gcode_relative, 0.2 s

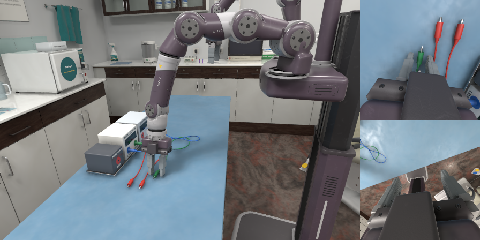R 395 -143 332, 6 0 -100, 0 -100 0, 94. L 445 419 15, -2 21 -98, 99 11 0, 32. Base. Camera 86 1001 482, 38 -85 -37, -92 -39 -4

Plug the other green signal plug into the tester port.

T2 G91 G1 X-0.3 Y0.0 Z-0.5
